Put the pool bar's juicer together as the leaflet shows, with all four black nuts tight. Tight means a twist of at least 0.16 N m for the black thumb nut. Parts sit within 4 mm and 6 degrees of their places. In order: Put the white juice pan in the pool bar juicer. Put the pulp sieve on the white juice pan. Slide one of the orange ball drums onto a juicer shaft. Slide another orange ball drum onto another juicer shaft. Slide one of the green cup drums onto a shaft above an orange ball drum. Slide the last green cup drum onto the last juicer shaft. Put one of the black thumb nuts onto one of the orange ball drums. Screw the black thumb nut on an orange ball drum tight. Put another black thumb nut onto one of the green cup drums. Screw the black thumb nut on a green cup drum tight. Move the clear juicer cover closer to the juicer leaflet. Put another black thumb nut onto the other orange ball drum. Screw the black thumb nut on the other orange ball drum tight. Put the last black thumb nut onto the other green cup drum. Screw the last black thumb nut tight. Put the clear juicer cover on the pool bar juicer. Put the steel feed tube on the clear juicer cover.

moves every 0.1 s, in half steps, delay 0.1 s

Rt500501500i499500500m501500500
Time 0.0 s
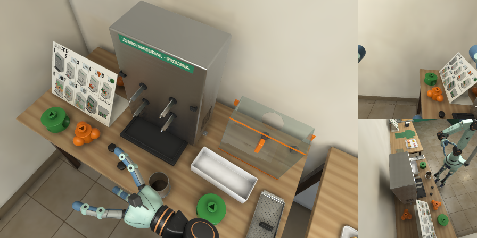C557 R459641299416506554551541575142t500418647i571541647m429541647e450602214

R517508507496502495500t500512500i490494500m510494500
R545520517493508483500
R565526526488510476500t500511499i491495499m509495499
R570530528488510474500t500507499i491495499m509495499
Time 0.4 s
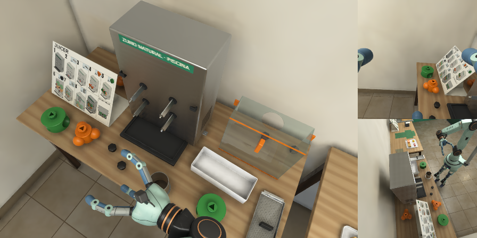C557 R466644301419515557557540572125t500429647i561535647m439535647e452602216

R570532528488508474500t500506500i490495500m510495500
R570530528488506474500t500505500i490494500m510494500
R570530530488506474500t500505500i489494500m511494500
R570530530488504474500t500507500i490494500m510494500
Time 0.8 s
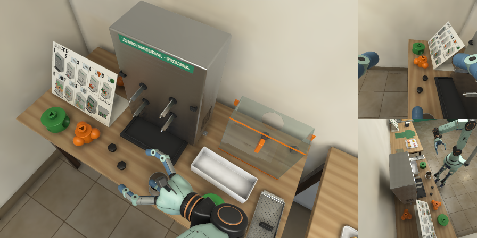C557 R482652308427536558568534565104t500437647i550529647m450529647e459603222

R572530528488504474500t500508500i490494500m510494500
R570530528490504474500t500509500i490494500m510494500
R568530529492502473500t500509500i490494500m510494500
R570530530491502471500t500509500i490494500m510494500
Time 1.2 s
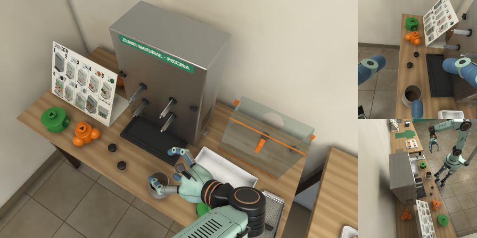C557 R498659314437554555575526561079t500447646i538522647m462522647e468604228

R570530528490502474500t500510500i490494500m510494500
R568530529490502474500t500512500i489494500m510494500
R570532530492502473500t500512500i490494500m510494500
R570532528493502473500t500512500i495497500m505497500
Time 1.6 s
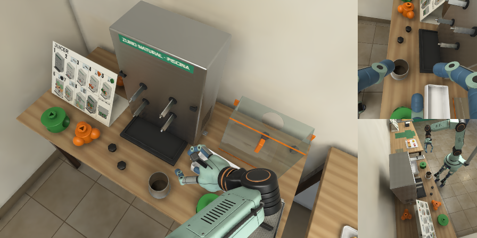C557 R514666321449569551579515559052t500460647i527515647m473515647e477607235

R570532528493500473500t500512500i497498500m504498500
R568532529492500473500t500503499i495497498m505497498
R568532529492500475500t500510496i484491493m516491493
R568534529494500475500t500504499i495497498m505497498
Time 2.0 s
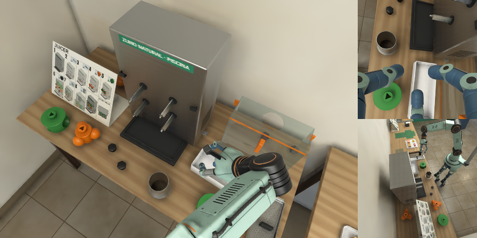C557 R530674327464581546581502559035t500471646i520512646m480512646e485611242

R565542528492500473500t500514496i487493494m513493494
R558550526490498474500t500500503i509505504m491505504
R547558523488496476500i509505504m491505504
R537568518487496479500t500494503
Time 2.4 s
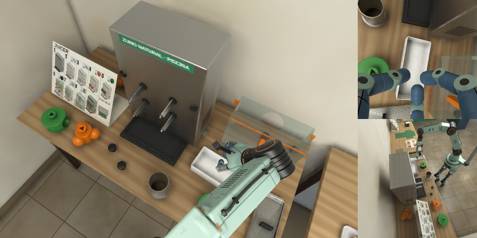C557 R544684333479589540579491560019t500479645i514508644m486508644e492617249

R525576513486494481500
R513580507484492484500
R505582503483492485500
R501582502483490486500
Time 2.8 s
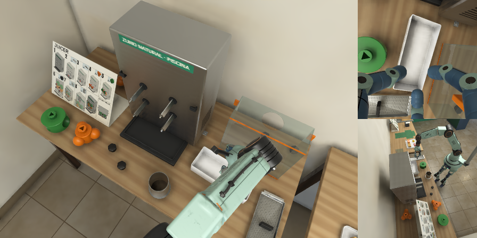C557 R549702335490595528574489566033t500475647i521512647m479512647e496623255

R499582503484488488500
R498584501484488488500
R498582501486488488500
R499584503485486486500
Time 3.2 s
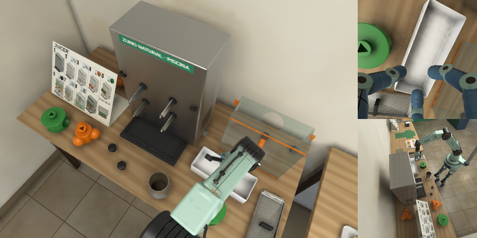C557 R549723335497599514566491575034t500475647i521512647m479512647e497630264

R501580502486488488500
R498578501489488491500
R500570500494492494500
R500564500
